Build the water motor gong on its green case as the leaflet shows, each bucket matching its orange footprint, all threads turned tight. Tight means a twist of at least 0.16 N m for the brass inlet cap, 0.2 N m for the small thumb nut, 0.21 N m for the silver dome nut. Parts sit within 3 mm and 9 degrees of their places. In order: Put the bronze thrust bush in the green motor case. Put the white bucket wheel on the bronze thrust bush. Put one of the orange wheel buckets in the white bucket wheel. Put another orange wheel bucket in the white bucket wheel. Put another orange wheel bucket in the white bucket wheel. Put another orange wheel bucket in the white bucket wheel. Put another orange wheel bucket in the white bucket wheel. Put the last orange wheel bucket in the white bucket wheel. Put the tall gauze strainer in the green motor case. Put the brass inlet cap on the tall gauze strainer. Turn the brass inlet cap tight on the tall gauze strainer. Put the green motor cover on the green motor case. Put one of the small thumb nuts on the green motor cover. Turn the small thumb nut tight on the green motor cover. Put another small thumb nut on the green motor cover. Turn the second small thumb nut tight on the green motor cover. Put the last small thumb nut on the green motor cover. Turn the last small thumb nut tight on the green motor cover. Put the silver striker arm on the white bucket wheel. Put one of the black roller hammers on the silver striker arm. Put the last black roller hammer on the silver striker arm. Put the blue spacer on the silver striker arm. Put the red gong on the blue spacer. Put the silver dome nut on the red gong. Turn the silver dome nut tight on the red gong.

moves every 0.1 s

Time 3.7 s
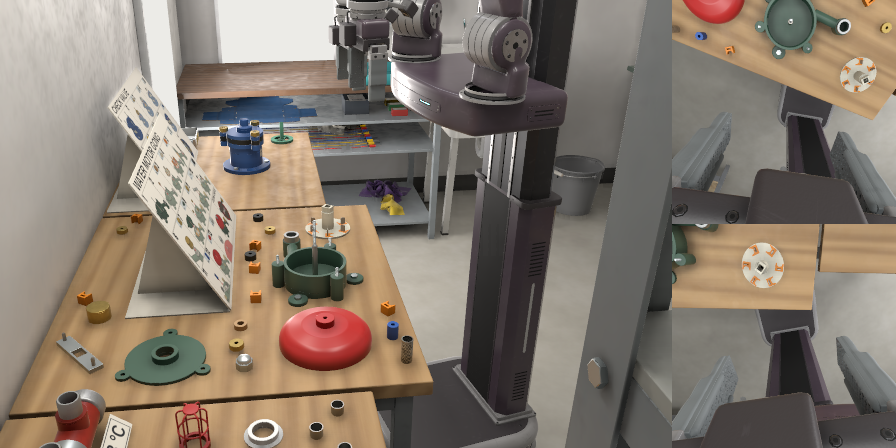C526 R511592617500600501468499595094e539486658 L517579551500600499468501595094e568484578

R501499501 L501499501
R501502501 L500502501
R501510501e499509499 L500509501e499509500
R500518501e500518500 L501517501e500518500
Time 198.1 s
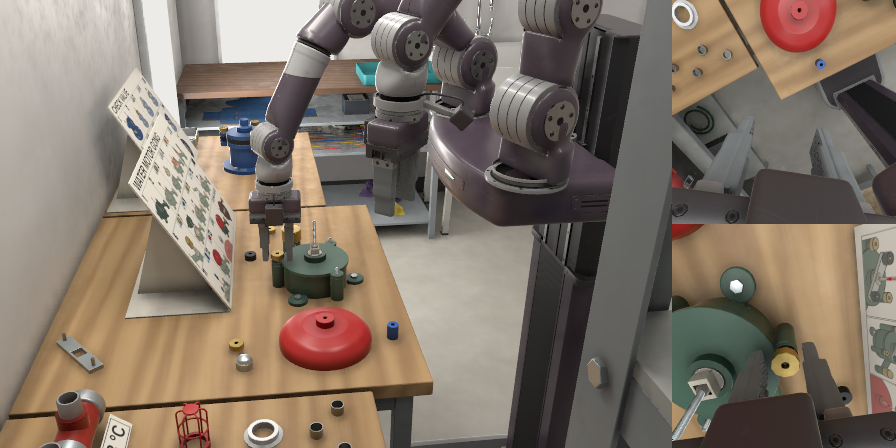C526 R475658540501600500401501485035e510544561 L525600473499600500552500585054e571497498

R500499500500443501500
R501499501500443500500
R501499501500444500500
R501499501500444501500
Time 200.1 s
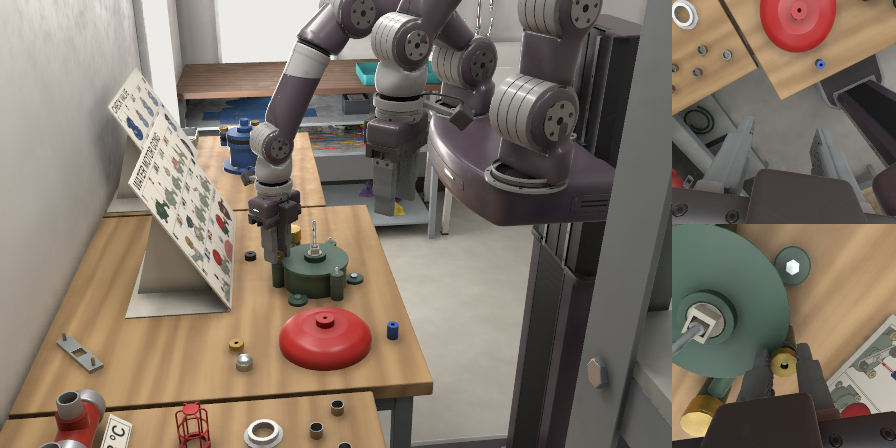C526 R475658540501600501429501430025e510544561 L525600473499600500552500585054e571497498

R501499500500560500500
R501499500500560500500
R501499500500560500500
R501499500500560500500
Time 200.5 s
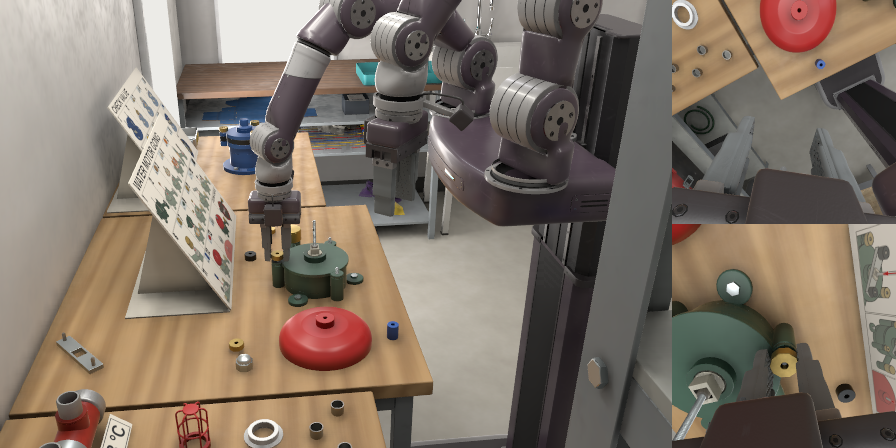C526 R475658540501600501401501512025e510544561 L525600473499600500552500585054e571497498

R501499500500560500500
R501499500500559500500
R501499500500559500500
R501499500500560500500
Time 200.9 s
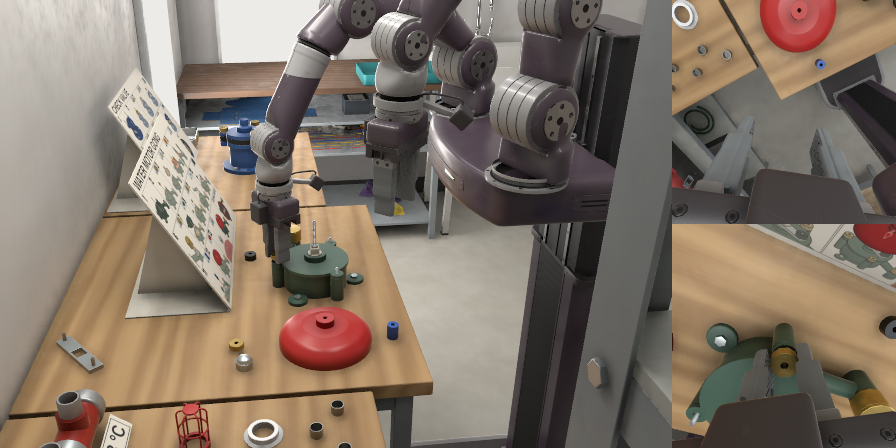C526 R475658540501600501446500584025e510544561 L525600473499600500552500585054e571497498

R501499500500561500500
R501499500500560500500
R501499500500560500500
R501499500500559500500
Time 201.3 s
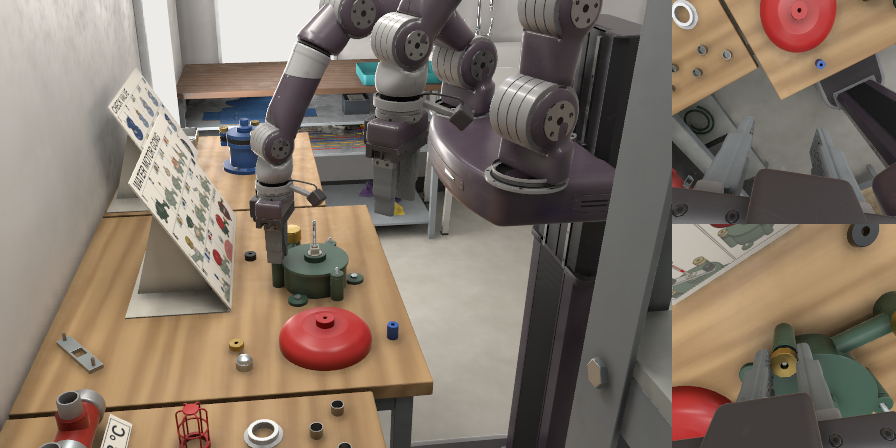C526 R475658540501600501531499595025e510544561 L525600473499600500552500585054e571497498

R501499500500560500500
R501499501500560500500
R501499501500560500500
R501499501500560500500
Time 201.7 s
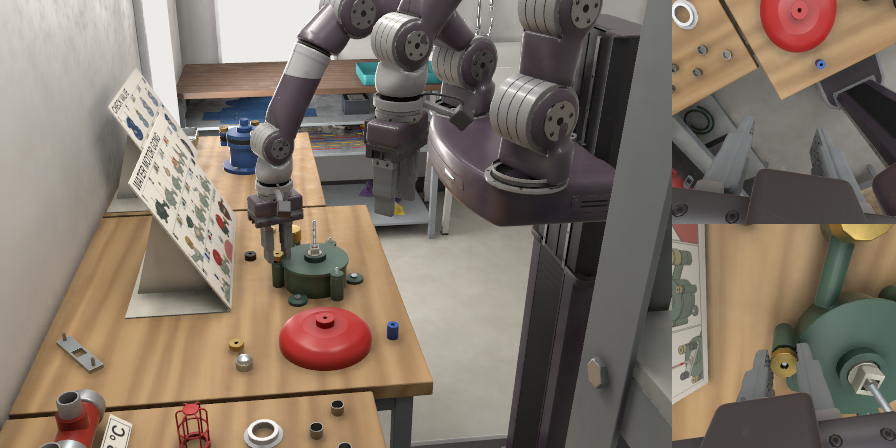C526 R475658540501600501594499535025e510544561 L525600473499600500552500585054e571497498

R501499501499560500500
R501499501499559500500
R501499501500560500500
R501499501500561500500
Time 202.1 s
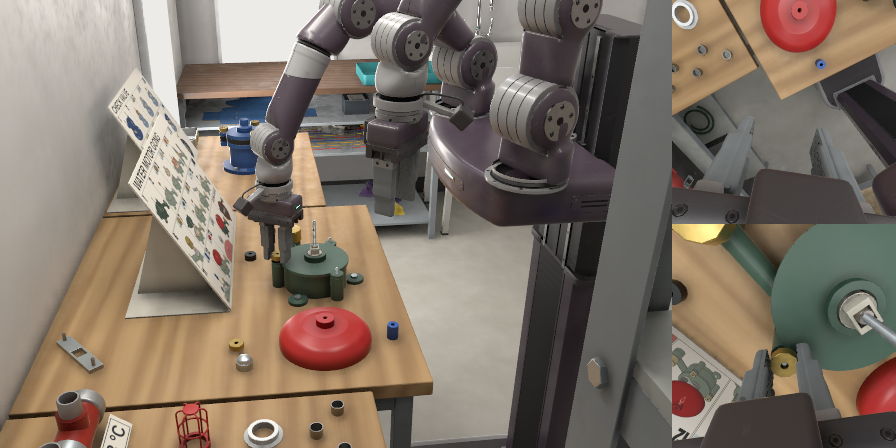C526 R475658540501600501586500449025e510544561 L525600473499600500552500585054e571497498

R501499501500547500500
R501499501500523500500
hold
hold
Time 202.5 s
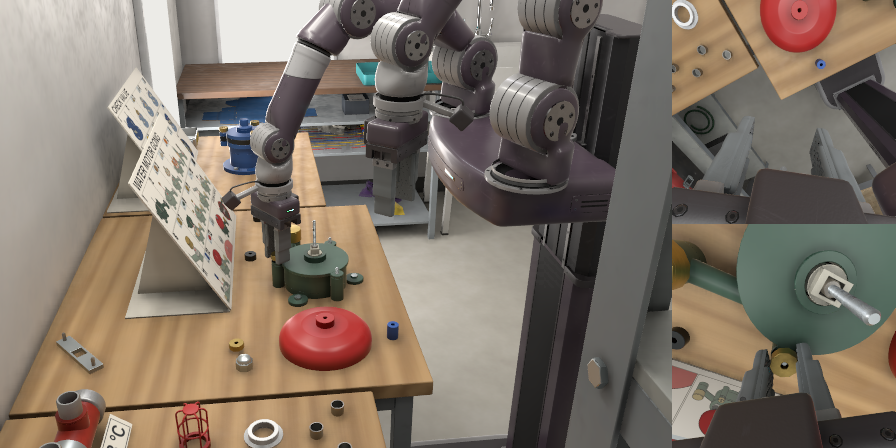C526 R475658540500600501566500425025e510544561 L525600473499600500552500585054e571497498

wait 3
R502499501
hold
hold
R502499501500500500510
hold
hold
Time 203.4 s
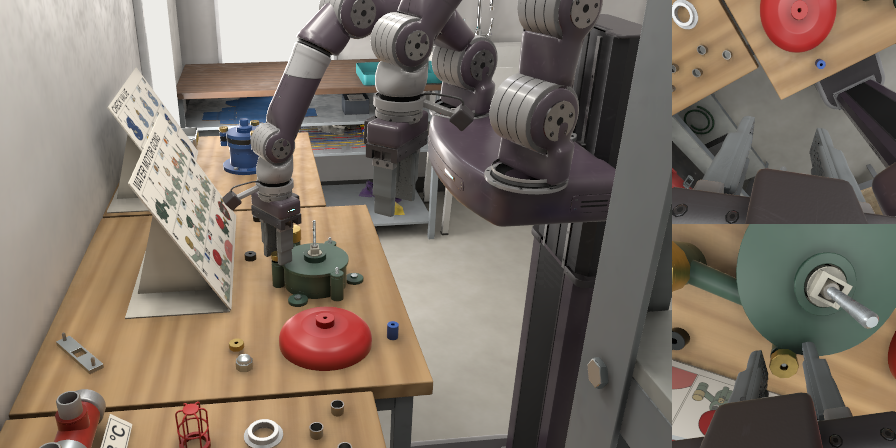C526 R476658540500600501566500425035e510544561 L525600473499600500552500585054e571497498

hold
R500499501500487500500
R500499501500465500500
R501499501500449500500
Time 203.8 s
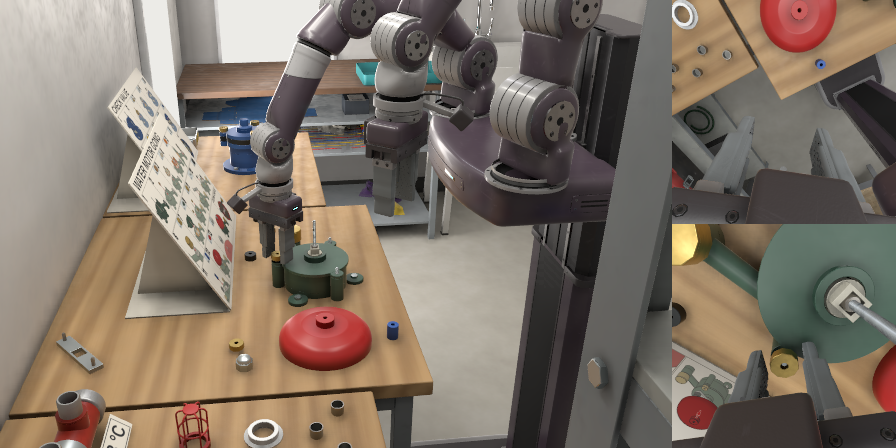C526 R475658540501600501588500452035e510544561 L525600473499600500552500585054e571497498

R501499501500444500500
R501499501500444500500
R501500501500444500500
R501500501500442500500
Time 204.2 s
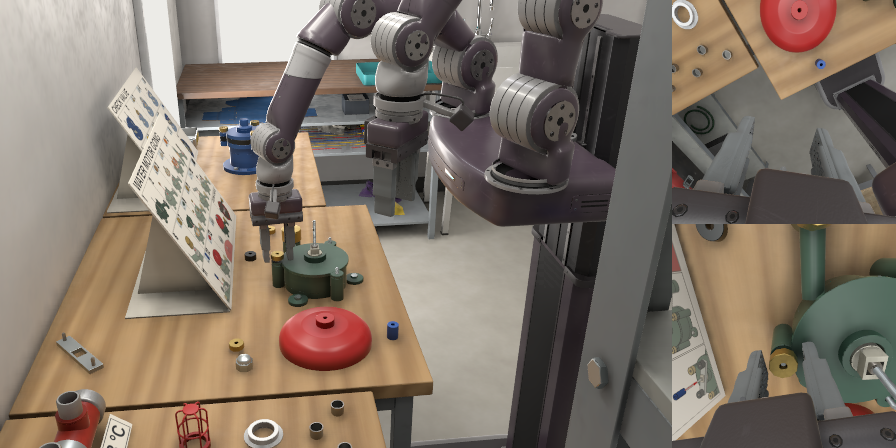C526 R476658540500600501594499533035e510544561 L525600473499600500552500585054e571497498

R500499501500443500500
R500499501500444500500
R501499501500443500500
R501499501500443500500
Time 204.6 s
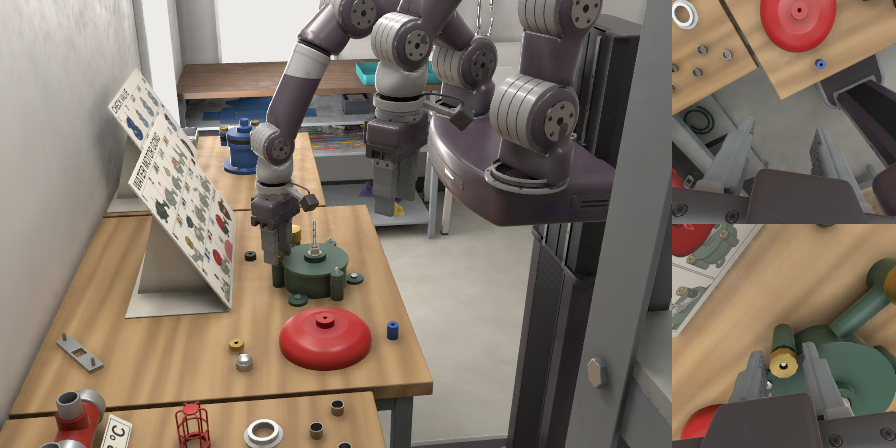C526 R475658540500600501538499593035e510544561 L525600473499600500552500585054e571497498

R501499500500442500500
R501499500500443500500
R501499501500444500500
R501499501500444500500
